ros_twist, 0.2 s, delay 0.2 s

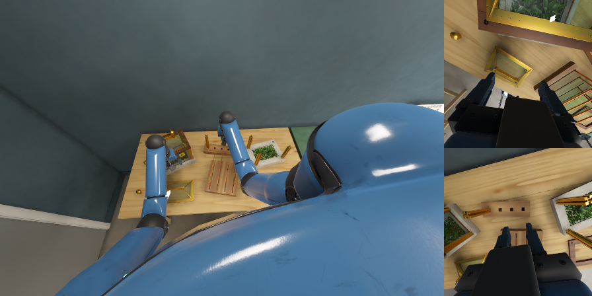R 562 -305 220, 20 -10 -97, -44 -90 1, 35. L 531 49 218, 0 0 -100, 0 -100 0, 94. Base. Camera 92 -32 957, 48 -25 -84, -46 -89 0

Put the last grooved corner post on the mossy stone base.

right_twist: {linear: {x: 0.178, y: 0.145, z: -0.019}, angular: {x: -0.05, y: -0.04, z: -0.24}}
right_gripper: {position: 0.035}
left_twist: {linear: {x: 0.000, y: 0.000, z: 0.000}, angular: {x: 0.00, y: 0.00, z: 0.00}}
left_gripper: {position: 0.094}
cmd_vel: {linear: {x: 0.000, y: 0.000}, angular: {z: 0.00}}
